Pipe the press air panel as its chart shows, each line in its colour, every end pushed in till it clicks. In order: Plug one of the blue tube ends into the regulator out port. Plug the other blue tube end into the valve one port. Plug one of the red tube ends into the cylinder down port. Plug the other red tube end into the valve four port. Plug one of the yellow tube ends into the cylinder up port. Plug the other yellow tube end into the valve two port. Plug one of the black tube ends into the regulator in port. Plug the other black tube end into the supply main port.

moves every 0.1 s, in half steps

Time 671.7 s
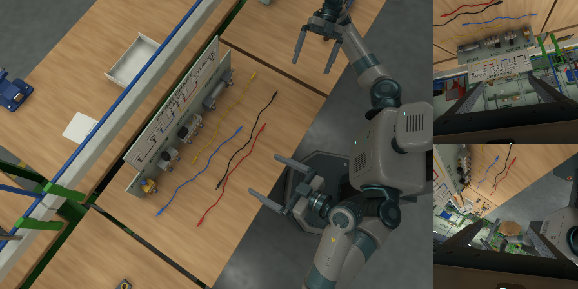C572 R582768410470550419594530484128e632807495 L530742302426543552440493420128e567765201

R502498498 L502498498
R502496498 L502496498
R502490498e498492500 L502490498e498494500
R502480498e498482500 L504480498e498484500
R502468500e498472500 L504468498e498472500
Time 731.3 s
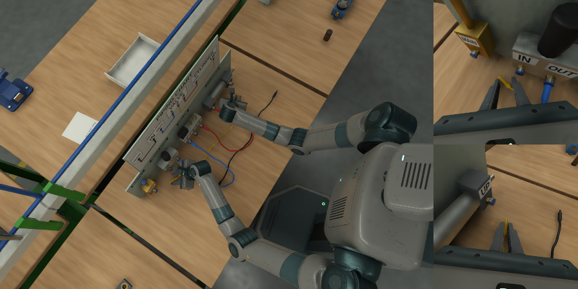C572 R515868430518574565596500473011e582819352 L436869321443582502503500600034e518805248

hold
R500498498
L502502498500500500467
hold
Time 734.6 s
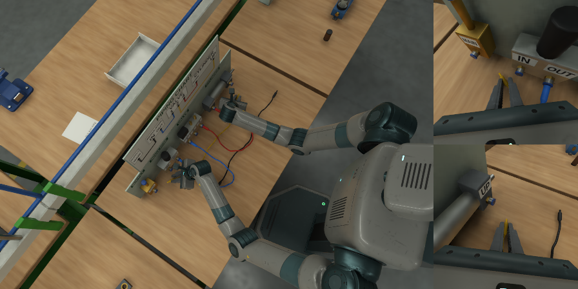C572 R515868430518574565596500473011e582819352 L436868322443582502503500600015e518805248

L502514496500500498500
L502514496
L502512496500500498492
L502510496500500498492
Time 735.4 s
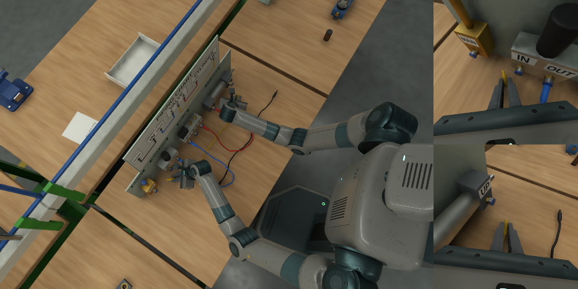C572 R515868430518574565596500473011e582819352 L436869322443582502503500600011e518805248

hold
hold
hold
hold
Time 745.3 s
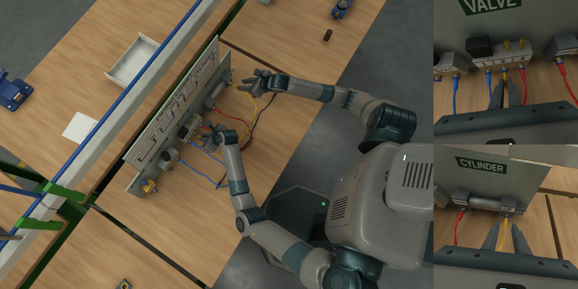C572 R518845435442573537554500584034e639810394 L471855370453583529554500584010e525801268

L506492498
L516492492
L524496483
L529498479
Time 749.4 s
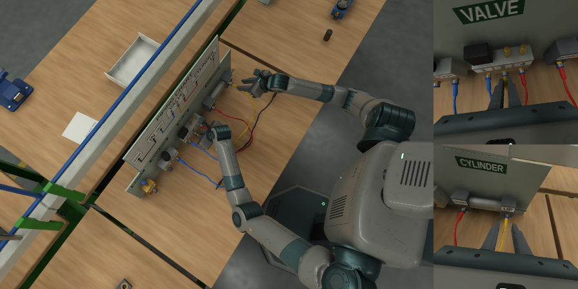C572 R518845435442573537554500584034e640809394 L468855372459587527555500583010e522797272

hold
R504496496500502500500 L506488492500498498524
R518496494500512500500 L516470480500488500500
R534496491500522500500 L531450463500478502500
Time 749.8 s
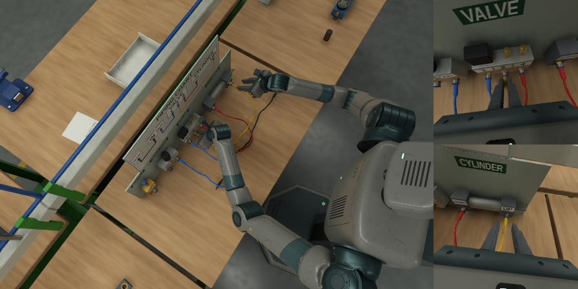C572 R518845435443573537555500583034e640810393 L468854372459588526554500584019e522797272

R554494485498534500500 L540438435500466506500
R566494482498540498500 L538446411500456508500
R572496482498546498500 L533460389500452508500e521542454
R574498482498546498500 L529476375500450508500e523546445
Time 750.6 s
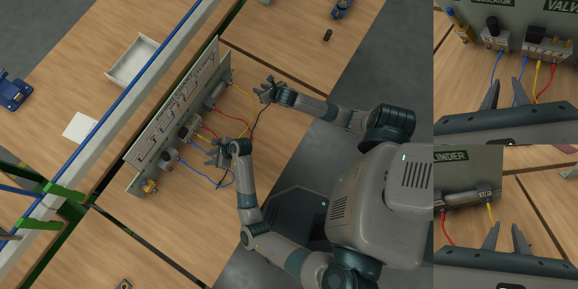C572 R541844430466575557587502549034e642820373 L479843337445583503508502600034e530811255

R580498480498548498500 L527500353498450508500
R578500480498548498500e487520444 L525502353498450508500
R574510482498548496500e483518448 L523512361498448508500
R566522488498548496500e479518451 L519524372498448508500e551532455
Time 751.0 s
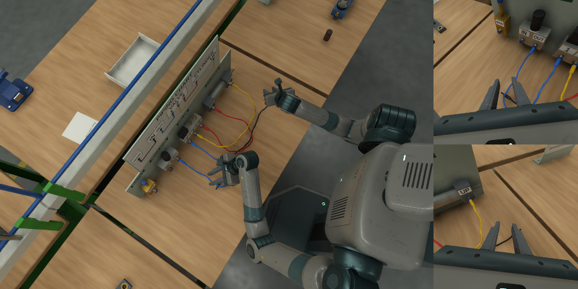C572 R553844427483576562597502525034e641824363 L483844314443581487481502598034e536817244

R556544499498548498500e471518451 L509546392498448508500e571534476
R544564509498546498500e467516455 L498564412498450508500e588534498
R532572515498540498500e465512465 L491572438498458508500e586526518
R520566516498532498500 L491568460498466506500e571518526
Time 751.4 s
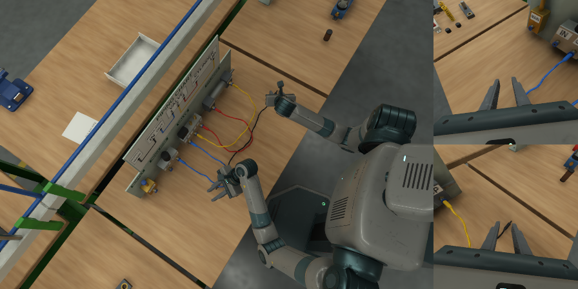C572 R561853427500577563600500499034e637826356 L483853298446579471454501589034e548823241

R510544510 L494548480e545508523
R504522504 L498526490
L500508494500498502500
hold
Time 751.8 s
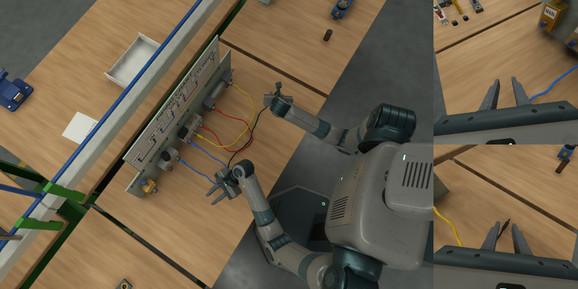C572 R562859429506578563600500490034e634827354 L482859296447578466447501585034e554824244

hold
L500498498
R502508506
R504530518
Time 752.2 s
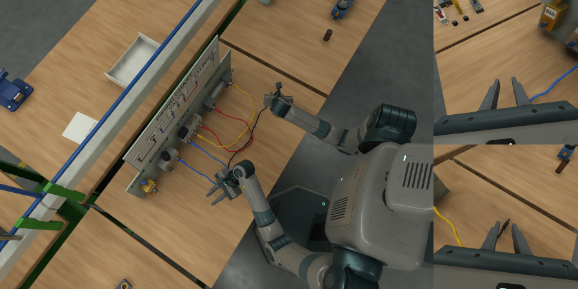C572 R563859429506578563600500491034e634827354 L482859296447577466447500585034e554824244

R505546526
R505548526
R504538518
R502524508
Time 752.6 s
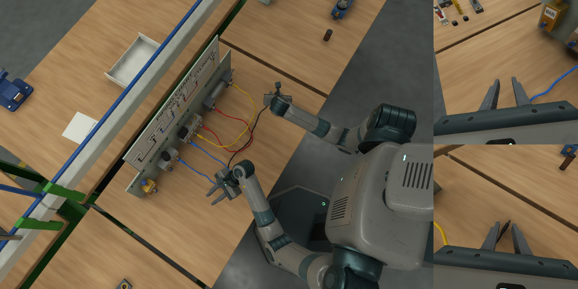C572 R563867434506578563600500490034e635827355 L482859296447577466447500585034e554824244

R502512500
hold
hold
hold
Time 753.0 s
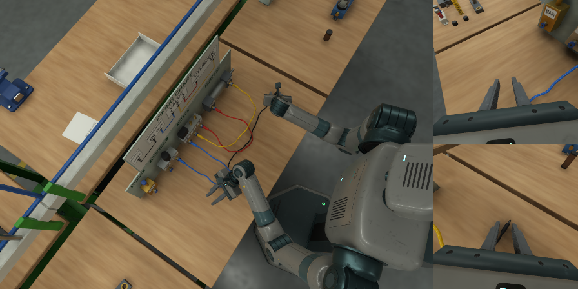C572 R563869434506578563600500491034e635827355 L482859296447577466447500585034e554824244

R500500498500502500466
hold
hold
hold
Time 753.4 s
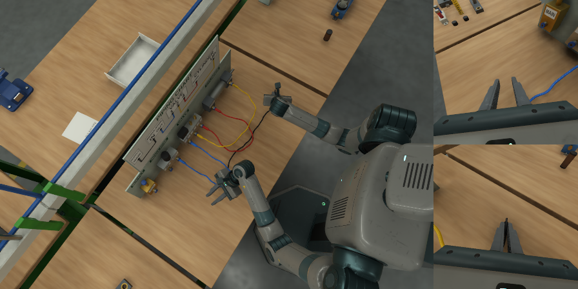C572 R563868434507578563599500490010e635827355 L482859296447577466447500585034e554824244

hold
hold
R490496482500504500500
R481494462500510500500
R467492437498518502500e445510463
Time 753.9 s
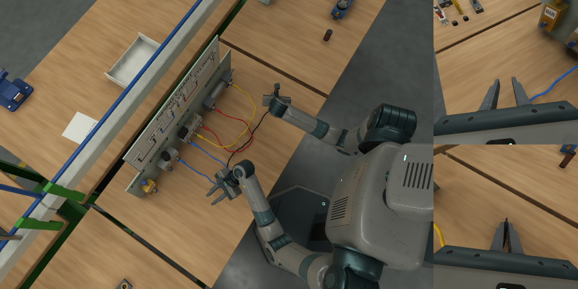C572 R562868432508577563599500488011e633827353 L482859296447577466447500585034e554824244

R462492423500524500500e431510454
R456494417500526500500
R458496417500526500500
R462496429500522500500
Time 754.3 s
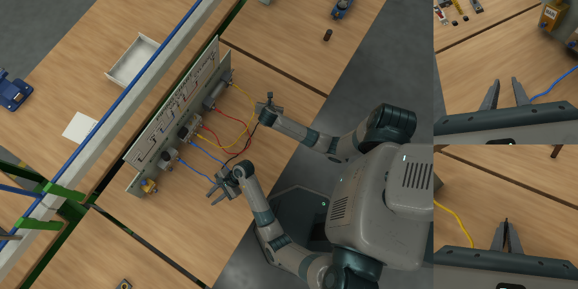C572 R555868420516578561597500474011e621829345 L482859296447577466447500585034e554824244

R471496443500516500500
R483498466500510500500
hold
hold
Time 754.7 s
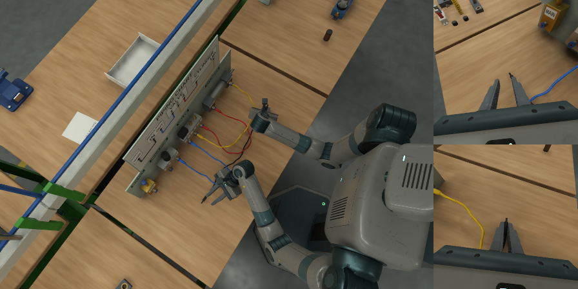C572 R551868413521578559594500467011e615829340 L482859296447578466447500585034e554824244

hold
hold
hold
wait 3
L478520503500506502500
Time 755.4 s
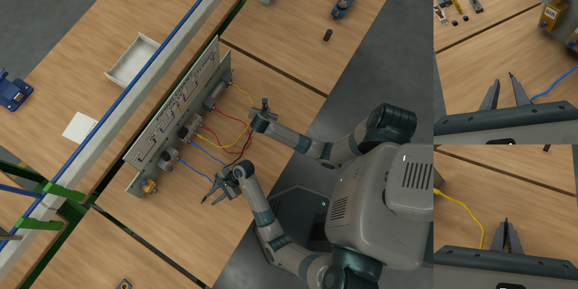C572 R551868413521578559594500467011e615829340 L482859296447577466447500585034e554824244

R502498498 L456542509500512502500
L448554511500514502500
R502498498 L456548509500514502500
L474532505
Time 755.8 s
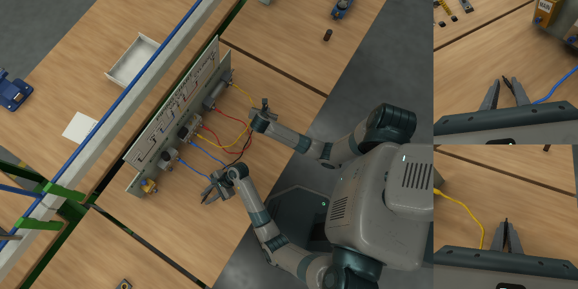C572 R551868413521578559594500467011e615829340 L474867298444577469453500588034e551823243

L490518502
L500508500
hold
hold
hold
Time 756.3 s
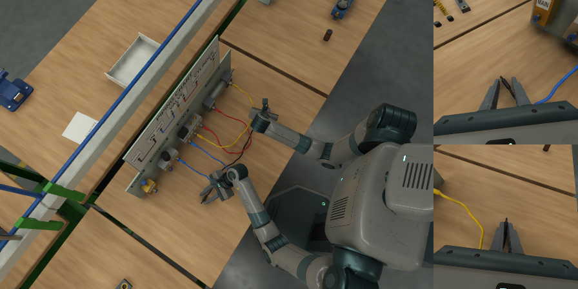C572 R552868413521578559594500467011e615829340 L473869298443576470454500589034e551823243

L502500498500500498466
hold
hold
L500500496500500500500
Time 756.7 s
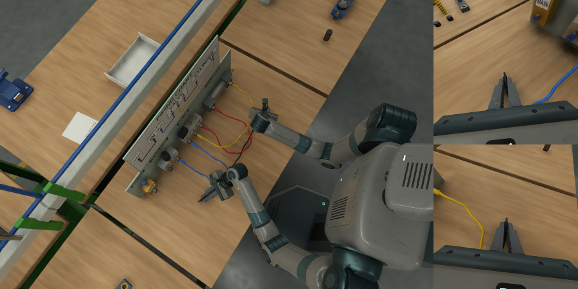C572 R552868413521578559594500467011e615829340 L473868298443577471454500589010e551823243

hold
hold
hold
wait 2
R502470494500492500500 L508474498500506500500
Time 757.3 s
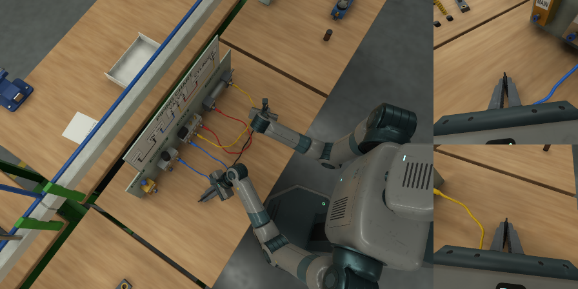C572 R552868413521578559594500467011e615829340 L473868298443577471454500589010e551823243

R502444488500482500500e524502511 L514448500500514500500
R504432482502468500500e548502515 L522434501500524500500
R509442476502458500500 L528442499500532500500e495508448
R511460476502452500500 L532458495500538500500e496508436
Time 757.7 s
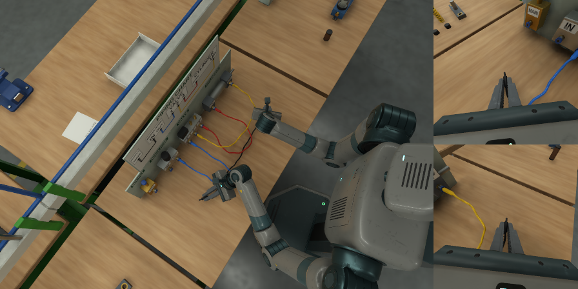C572 R552859410512578562598500481011e621829341 L476860299440577477464500593010e551824238

R509472476500450500500 L532472495500540502500
R507478474500450500500 L530480493500540500500
R501480470500450500500 L526480495500540500500
R493476462500448500500 L520476492500540500500
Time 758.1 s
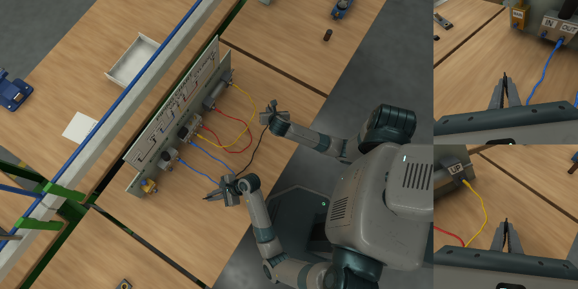C572 R553855406494577563600500509011e636828344 L481856298436577491487500599010e551825226

R479470453500448500500e557488533 L512470492500540500500
R459460439500450500500e529490533 L498458488500540500500
R440450427500452500500 L482446488500538500500
R418444414500456500500 L468438487500534500500
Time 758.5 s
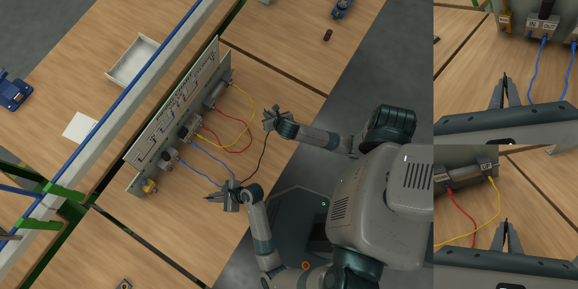C572 R547849398476577559593500537011e642827349 L482850297436577506509500600010e547824215

R404442408500460500500 L456438489500530500500e435470452
R392448405500464500500 L448446489500528500500e433468456
R388458407500468500500 L442456491500524500500e435468460
R384474409500472500500 L438472493500522500500
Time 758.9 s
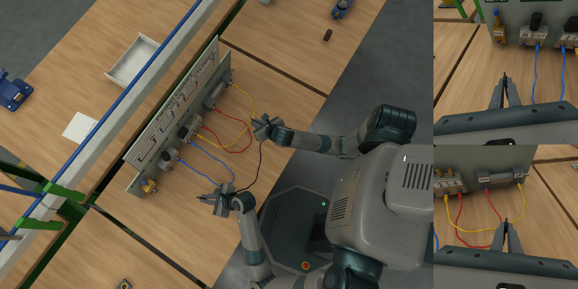C572 R531841383465577553583499556011e630828349 L474841295438577516526501597010e537819207

R382486409498476502500 L436482494502520500500
R378496411498478502500e399498474 L434494494500518500500
R378502413500480502500e401494474 L432502494500516500500
R378506415500480500500 L430506496500514500500
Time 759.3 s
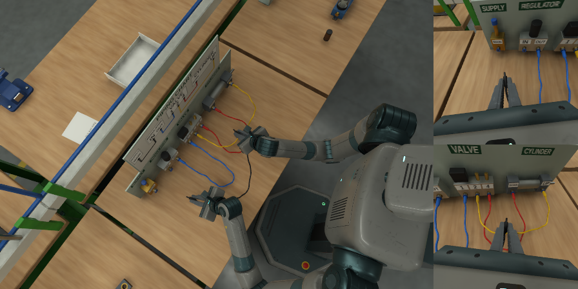C572 R511840368458577548575500566011e613828344 L463840294440577523536500593010e529814203

R378508415500480500500 L430508496502514500500
R378506413498480502500 L430506498502514500500
R378506413498480502500 L432508496500516500500
R378508415498480502500e407474472 L430508498500516502500
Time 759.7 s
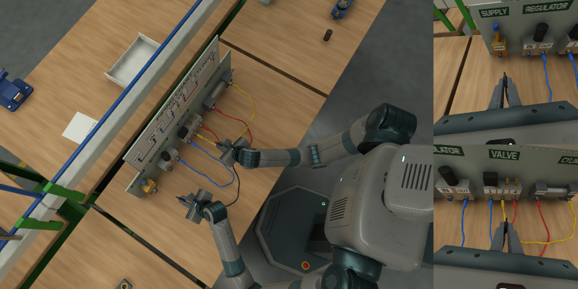C572 R490841354453577543567499574011e597826338 L450841294442577528543500590010e523810200

R376510421500480502500 L430516502500516500500
R373516437500480502500 L422532510502516500500
R377520455498480502500 L420552518500514500500
R400522482498482502500 L429560524500512502500
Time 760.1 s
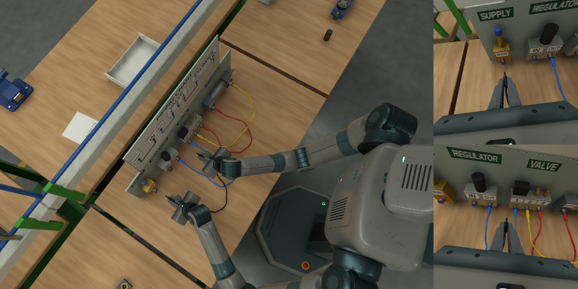C572 R469844343449577538559499581011e582821334 L437846295445577533551500586010e517806200

R432520500 L449558527500508502500
R466512511498492502500 L472538519
hold
hold
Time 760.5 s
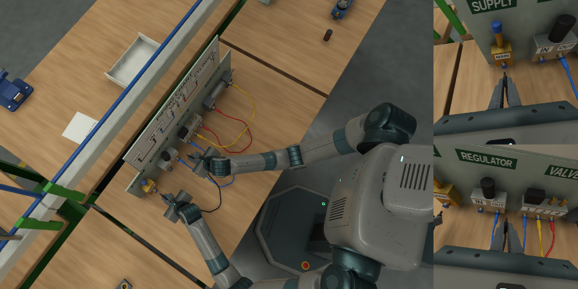C572 R460847343446577534554500584011e576818336 L430854298446577535554500584010e516806205

R504498502500500500500
hold
hold
hold
